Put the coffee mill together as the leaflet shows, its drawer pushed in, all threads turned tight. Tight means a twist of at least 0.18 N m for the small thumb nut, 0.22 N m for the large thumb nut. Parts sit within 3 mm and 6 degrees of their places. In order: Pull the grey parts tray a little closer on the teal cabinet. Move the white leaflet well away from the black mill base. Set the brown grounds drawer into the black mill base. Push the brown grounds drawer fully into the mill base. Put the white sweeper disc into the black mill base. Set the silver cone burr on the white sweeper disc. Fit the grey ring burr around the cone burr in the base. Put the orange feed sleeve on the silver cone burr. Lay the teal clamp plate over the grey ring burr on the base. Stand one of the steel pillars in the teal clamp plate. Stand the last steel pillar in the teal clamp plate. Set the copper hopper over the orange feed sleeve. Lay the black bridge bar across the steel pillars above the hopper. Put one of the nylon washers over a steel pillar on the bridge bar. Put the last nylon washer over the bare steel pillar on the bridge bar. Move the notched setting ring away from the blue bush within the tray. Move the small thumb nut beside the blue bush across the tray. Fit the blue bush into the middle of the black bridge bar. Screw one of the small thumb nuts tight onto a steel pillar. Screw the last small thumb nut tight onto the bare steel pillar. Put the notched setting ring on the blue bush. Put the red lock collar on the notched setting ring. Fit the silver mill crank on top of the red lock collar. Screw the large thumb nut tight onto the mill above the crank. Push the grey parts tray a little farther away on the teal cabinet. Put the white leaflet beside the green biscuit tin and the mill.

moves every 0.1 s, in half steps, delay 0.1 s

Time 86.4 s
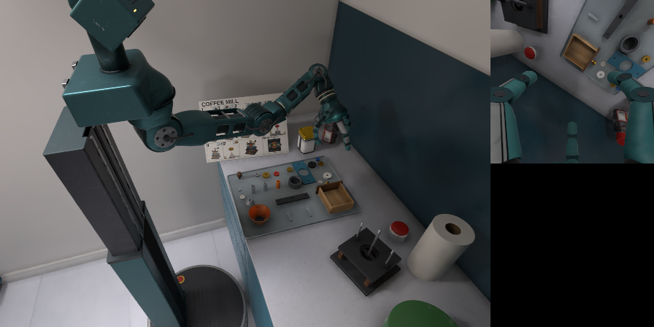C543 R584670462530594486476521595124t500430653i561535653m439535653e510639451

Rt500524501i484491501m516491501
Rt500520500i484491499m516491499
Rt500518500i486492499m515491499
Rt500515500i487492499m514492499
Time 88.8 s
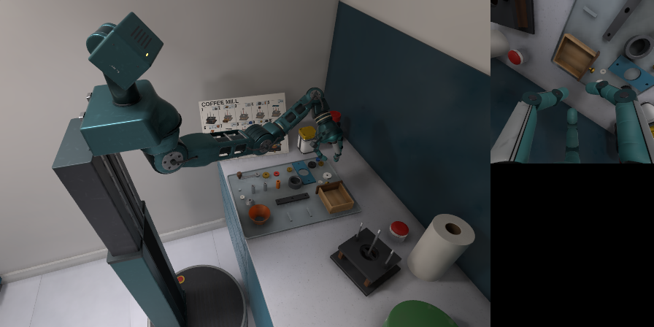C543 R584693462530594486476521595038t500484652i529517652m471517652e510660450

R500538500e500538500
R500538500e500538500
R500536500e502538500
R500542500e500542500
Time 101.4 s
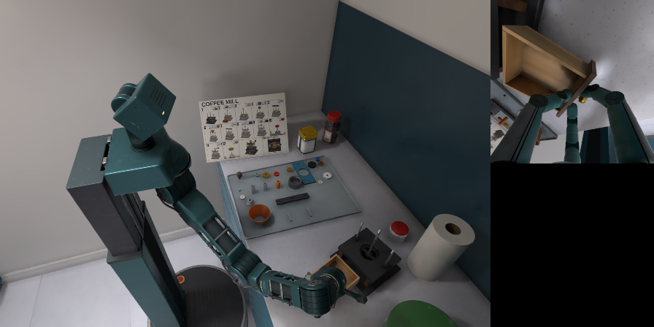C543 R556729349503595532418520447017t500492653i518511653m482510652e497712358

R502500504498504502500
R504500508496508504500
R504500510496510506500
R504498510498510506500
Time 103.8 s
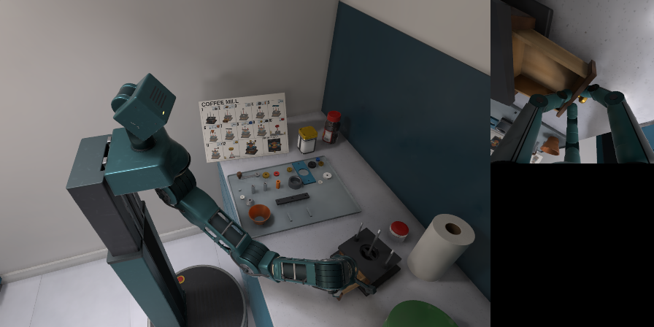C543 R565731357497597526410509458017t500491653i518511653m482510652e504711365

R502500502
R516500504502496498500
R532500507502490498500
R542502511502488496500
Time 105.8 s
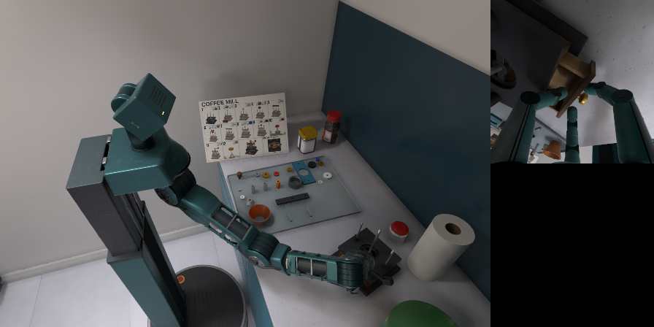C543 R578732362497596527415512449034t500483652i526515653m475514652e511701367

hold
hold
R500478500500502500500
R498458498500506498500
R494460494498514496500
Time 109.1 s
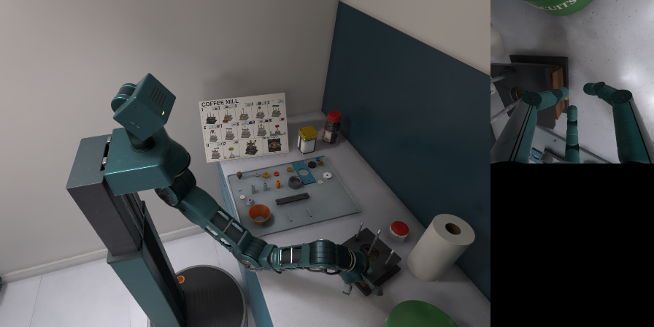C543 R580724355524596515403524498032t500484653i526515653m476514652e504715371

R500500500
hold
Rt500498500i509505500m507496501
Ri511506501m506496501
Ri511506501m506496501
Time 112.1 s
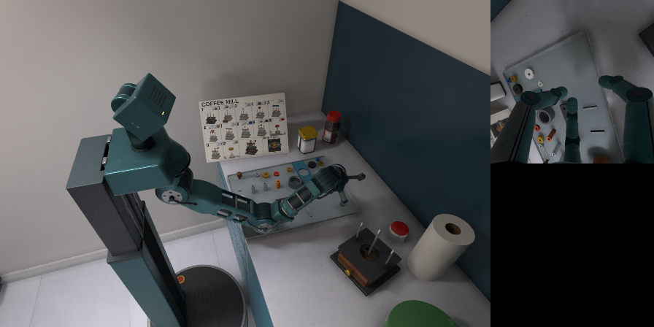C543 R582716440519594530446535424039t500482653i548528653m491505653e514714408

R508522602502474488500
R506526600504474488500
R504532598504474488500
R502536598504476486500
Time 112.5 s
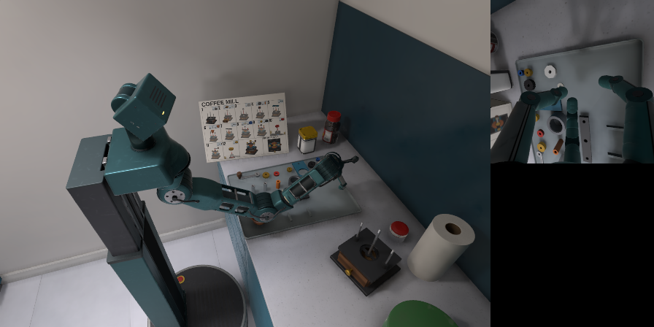C543 R585721463519592534466539415039t500482653i548528653m491505653e514712418

R500542594504476484500
R500548588504478484500
R499548564504484488500
R499542540502490492500
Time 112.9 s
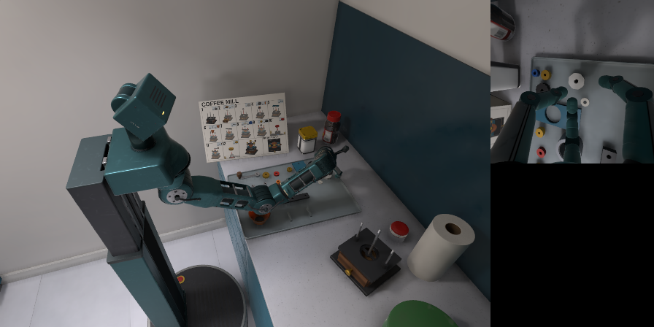C543 R585730484522589540486543411039t500482653i548528653m491505653e512712427

R500526518
R500510504502498498500
hold
R500500500
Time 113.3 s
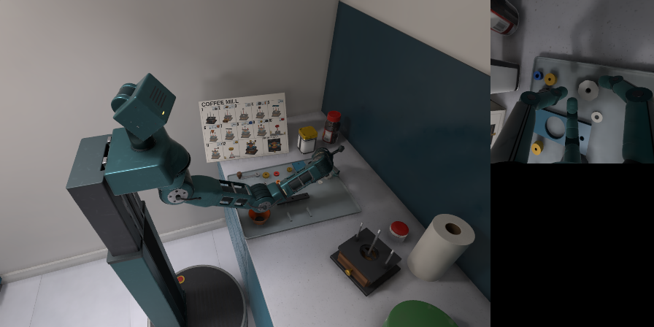C543 R585736489524588542492545411039t500482653i548528653m491505653e510713429

hold
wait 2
R500504500500500502500
R502508500500500504500
R502516500
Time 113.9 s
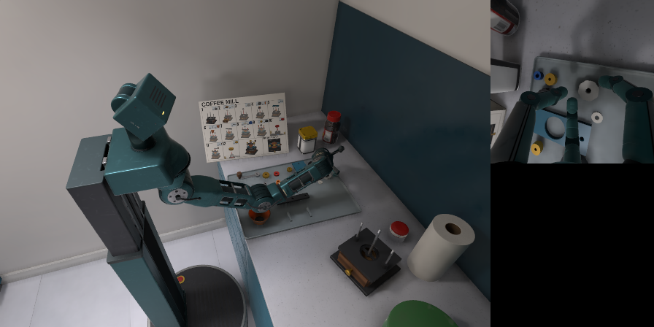C543 R585737489523588542492545411039t500482653i548528653m491505653e510713428

R502522500
R502520498
R504510498
hold
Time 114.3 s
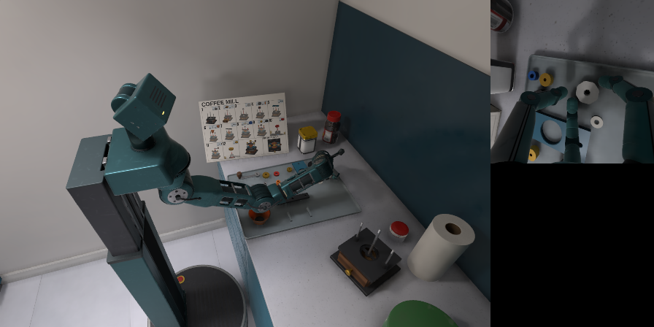C543 R585740489522588542492545411039t500482653i548528653m491505653e510713428

Ri502501500
Ri503502500
Ri504502500
Ri493496500
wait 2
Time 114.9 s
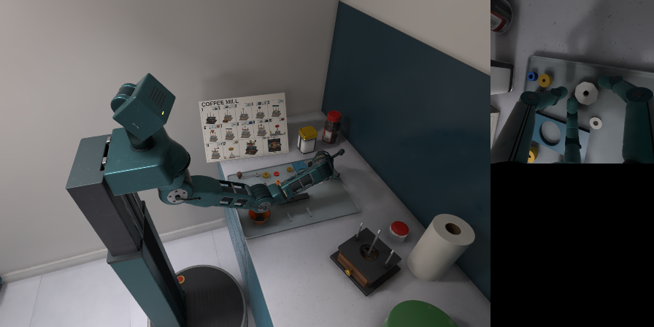C543 R586740489523588542492545411037t500482653i546527652m491505653e511713428

hold
hold
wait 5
R500492500
R500482500
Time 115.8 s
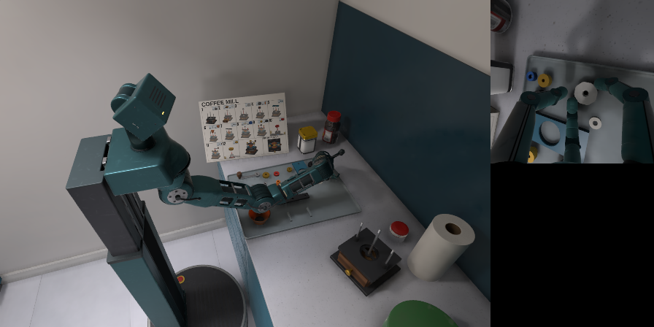C543 R586740489523588542492545411034t500482653i542524652m491505653e511713428

R502470500i498499500
R500468500
R500478500
hold
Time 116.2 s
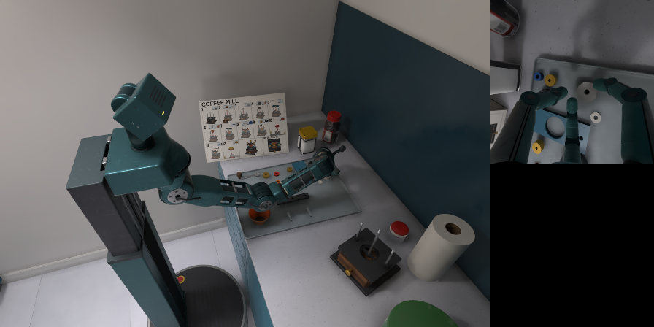C543 R586735489522588542492545411032t500482653i540523652m491505653e511711428

hold
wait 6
Ri508505500
hold
hold
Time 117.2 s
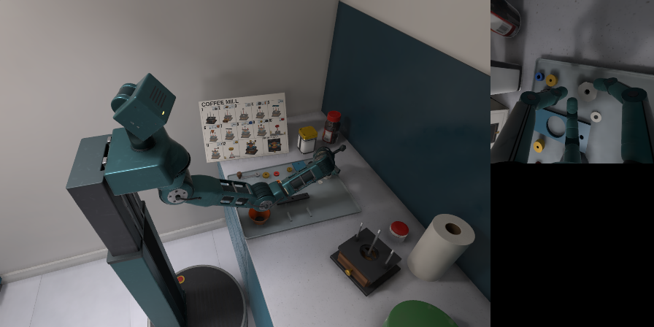C543 R586735489522588542492545411035t500482653i543525653m491505653e512711429

Ri504502500
hold
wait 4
R496510502500498498500
R494520502
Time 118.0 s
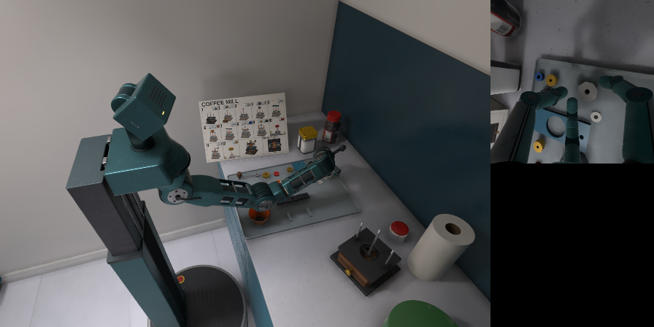C543 R586735489522588542492545411039t500482653i548528653m491505653e512711429

R494526502
R500524500
R502520498
R504510498
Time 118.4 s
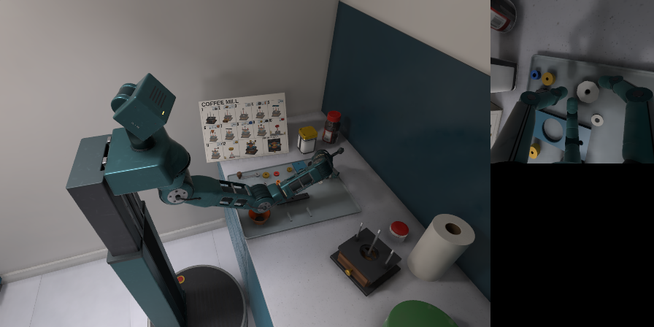C543 R585739490523588543493545411039t500482653i548528653m491505653e510713428

R502504498
hold
Ri502501500
Ri503502500
Ri493496501
Ri493496500
hold
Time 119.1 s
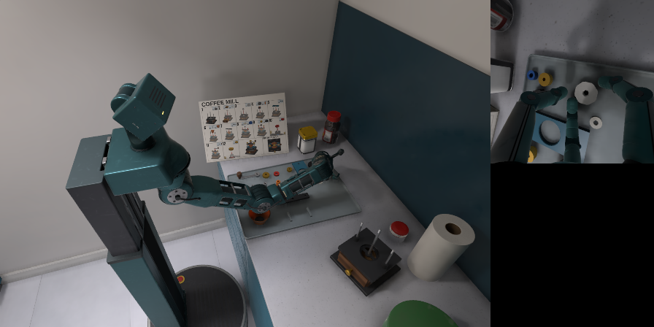C543 R585740489523588542493545411038t500482653i547527652m491505653e510713428

hold
Ri497498500
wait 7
R500500502
hold
Ri497499500
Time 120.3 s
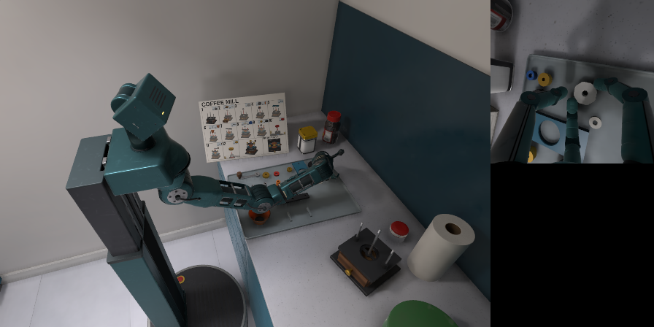C543 R585741489523588542493545411033t500482653i541524652m491505653e510713428

Ri496498500
hold
Ri496497500
Ri495497500m500500499
Ri493496500
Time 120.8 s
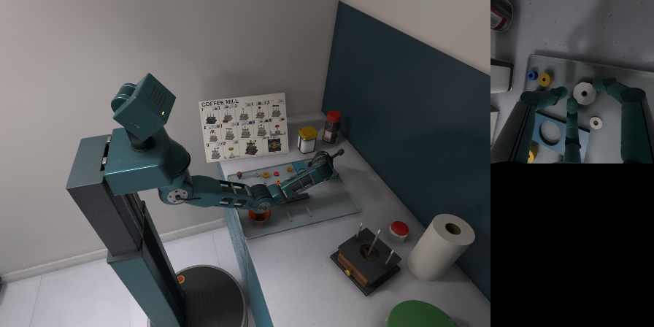C543 R585741489523588542493545411032t500482653i539523652m491505653e510713428

Ri493496500
hold
R500502500m503498498
Rm505497498
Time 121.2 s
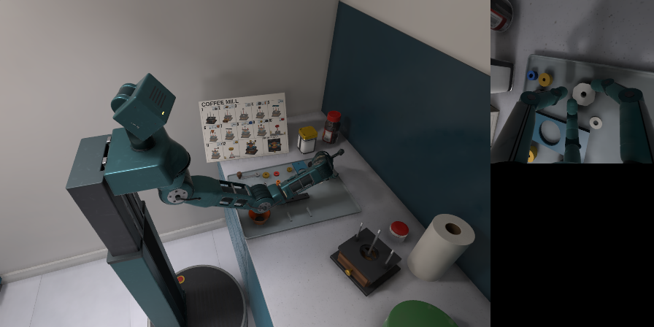C543 R585740489523588542493545411032t500482653i537521653m489506653e510713428

Rm507496498
hold
hold
hold
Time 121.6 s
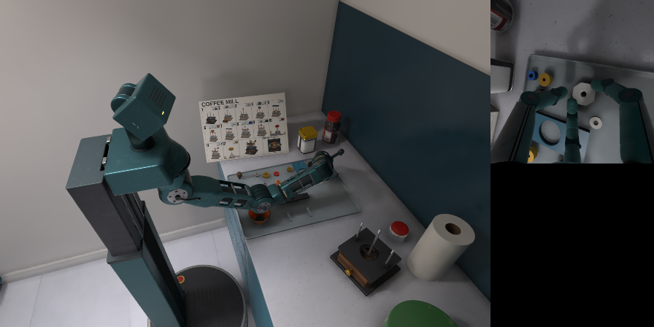C543 R585740489523588542493545411031t500482653i537521653m491505653e510713428

hold
Ri511506501m500500499
Rm499500499
Ri511506500m498501499
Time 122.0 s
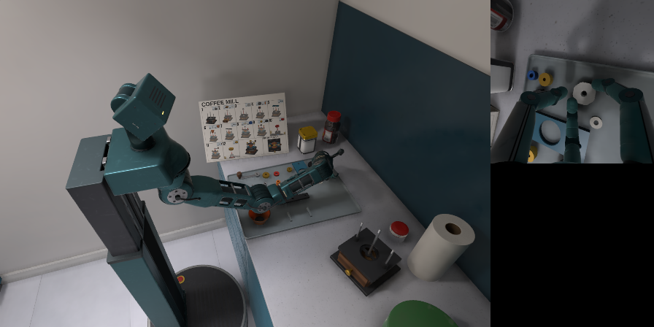C543 R585740489523588543493545411032t500482653i540523654m491505653e510713428

Ri511506500m499501500
Ri511506499
Ri511506499m501500500
hold
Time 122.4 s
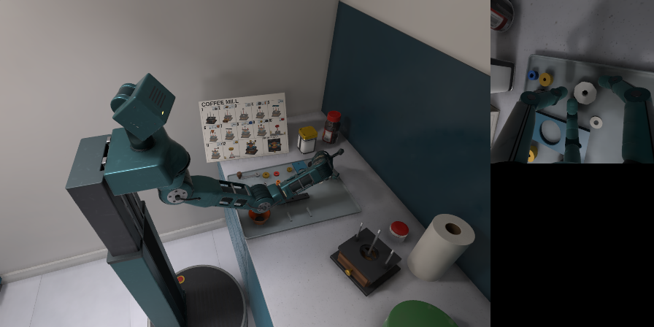C543 R585740489523588542493545411041t500482653i550529653m490506652e510713428

Ri503502500
Ri497498501
Ri491495501
Ri489494500
Ri489494500
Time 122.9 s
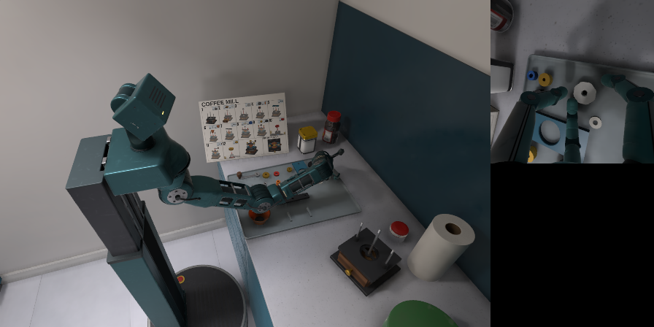C543 R586740489523588542493545411041t500482653i551529653m491505652e510713428

Ri489494500
R498500502i493496500
R498488502i497499501
R498474502i505503501
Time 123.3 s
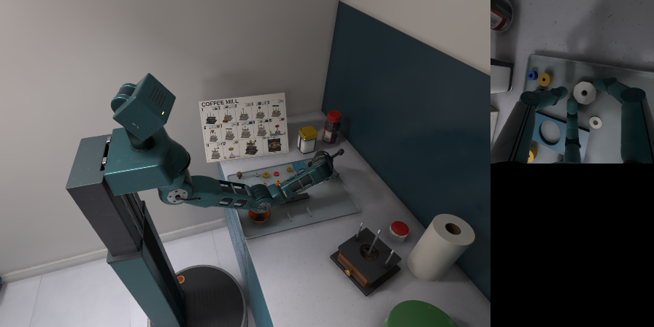C543 R585740489523588542493545411033t500482653i540523653m491505652e510713428

R498468502i507504500
R498474500i507504499
R500484500
R500494500
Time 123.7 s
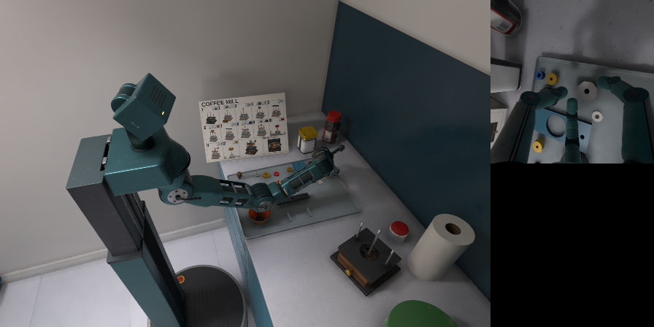C543 R585735490523588542493545411038t500482653i547527653m491505652e511712429

hold
hold
hold
R496510502
R496522504502502502500
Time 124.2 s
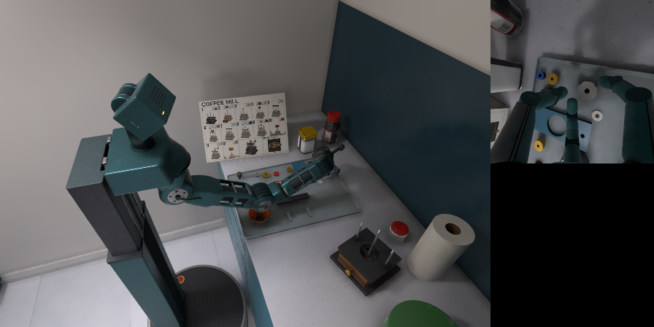C543 R585734490523588543493545411039t500482653i548528653m491505652e511712429

R498528504
R500526502500500502500
R502518498
R504510498
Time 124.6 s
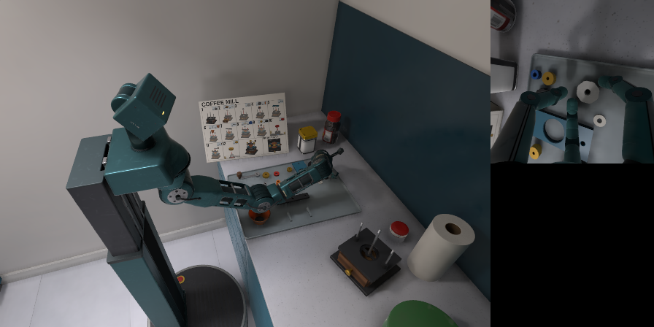C543 R584740490522588543492545411039t500482653i548528653m491505652e510713429

R502506498i501501499
Ri503502499
Ri504503499
Ri506503500
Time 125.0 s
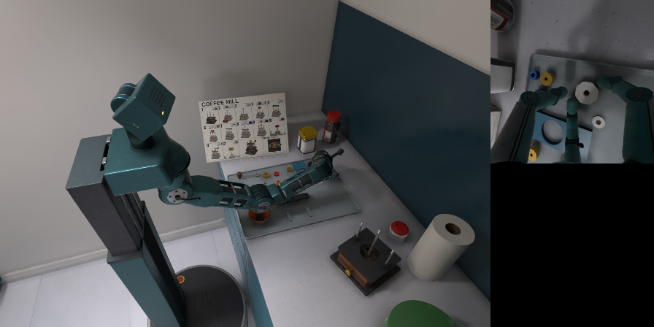C543 R585740490522588543492545411038t500482653i547527652m491505652e510713428

Ri495497501
hold
hold
hold
hold
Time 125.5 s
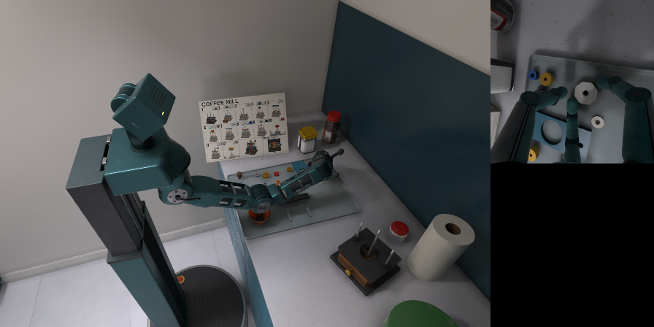C543 R585740490522588543492545411037t500482653i545526652m491505652e510713428

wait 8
Ri492495500
hold
hold
Ri496497500
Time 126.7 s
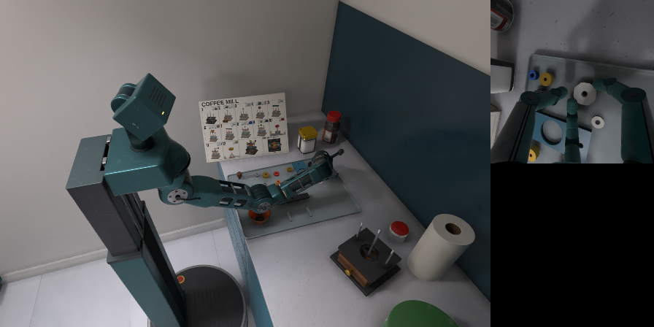C543 R585740490522588543492545411032t500482653i539523652m491505652e510713428

Rm501499501
hold
Rm502499501
Rm502499499
Rm503499498
Rm502499498
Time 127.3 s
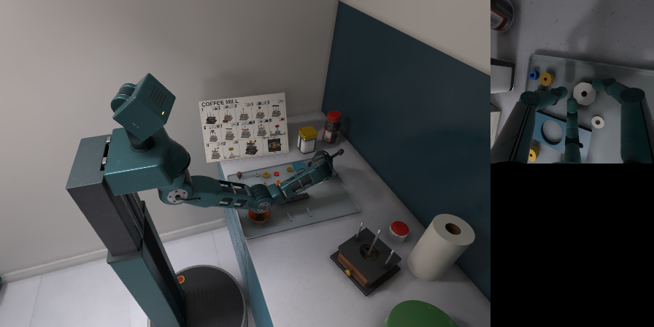C543 R585740490522588543492545411032t500482653i539522653m491505654e510713428

Rm500500498
hold
hold
hold
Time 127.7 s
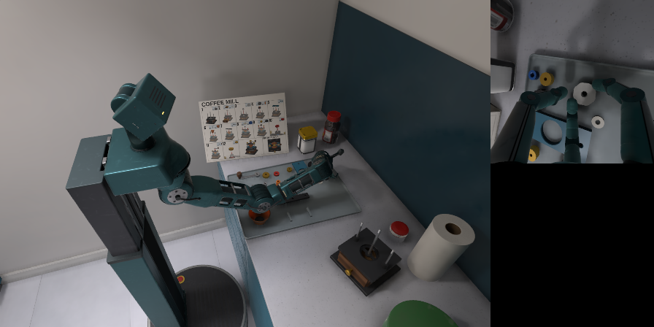C543 R585740490522588543492545411032t500482653i539522653m491505652e510713428

R500492500m501499500
R500482500m502499501
R500470500i496498500m504498500
R500470500i495497500m504498500
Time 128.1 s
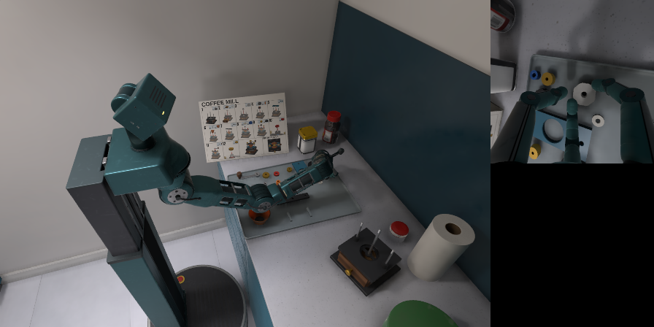C543 R585739490522588543492545411032t500482653i538522653m490506653e510713428

R500480500i494497500m504497499
Rm504498498
Ri493496500m503498498
Ri494496499m501499498
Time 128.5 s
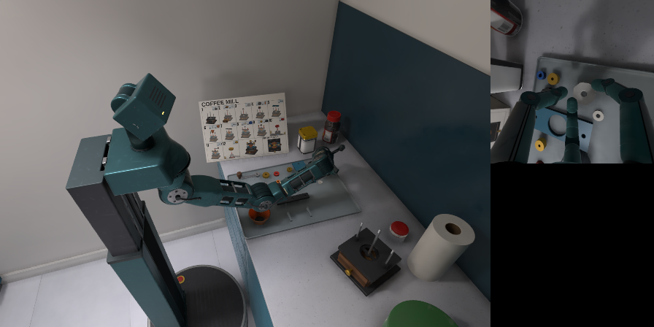C543 R585735490522588543492545411031t500482653i538522653m491505654e511711429

R500498500
R500492500
R500482500e500484500
R500470500e498470500
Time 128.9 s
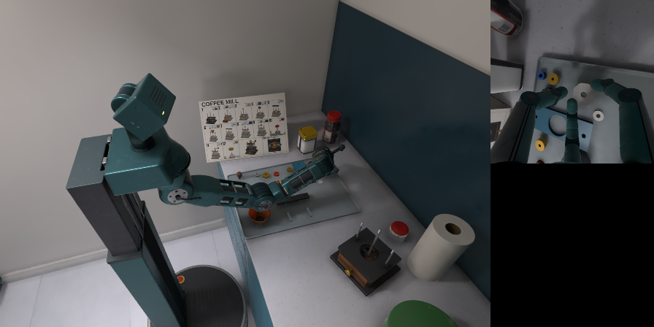C543 R585734490522588543492545411031t500482653i537521653m490506653e511711429

R500460500e500460500
R498452500e500458500
R500450500e500458500
R500460500e500462500
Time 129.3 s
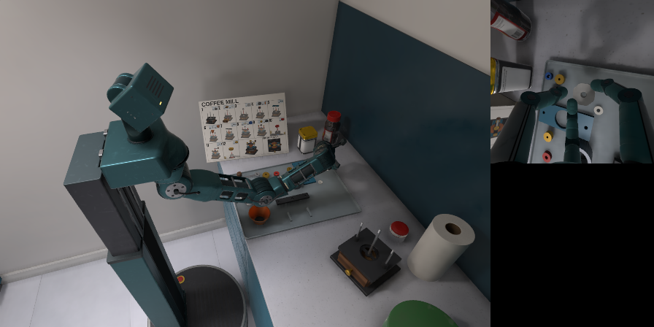C543 R585725490522588543492545411032t500482653i537521653m489506653e512703429

R500464500e500464500
R500464500e498464500
R500464500e498464500
R498466500e498464500
